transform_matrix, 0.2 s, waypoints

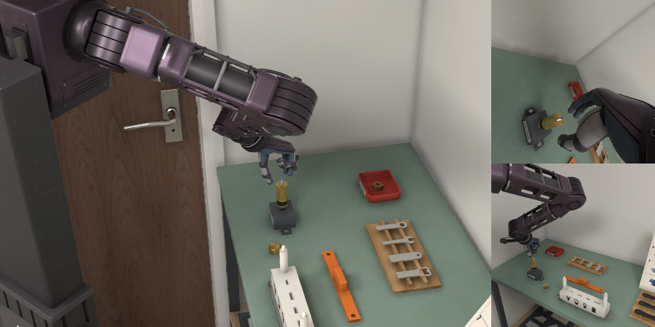R 389 -255 999, -2 -17 -98, 98 -21 2, 38, tips 13 14 104, 20 64 106, 5 64 105, -8 34 55, -18 33 49. Base. Camera -754 -1163 2041, 62 54 -57, 64 -77 -4
matrix: 0.212 0.977 -0.020 0.389 0.962 -0.213 -0.172 -0.255 -0.172 0.018 -0.985 0.999; gripper: 0.038; thumb: 0.013 0.014 0.104; index: 0.020 0.064 0.106; middle: 0.005 0.064 0.105; ring: -0.008 0.034 0.055; little: -0.018 0.033 0.049
base: 0.000 0.000 0.000

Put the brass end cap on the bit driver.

matrix: 0.222 0.975 -0.011 0.349 0.969 -0.222 -0.108 -0.280 -0.108 0.013 -0.994 0.993; little: -0.018 0.033 0.050
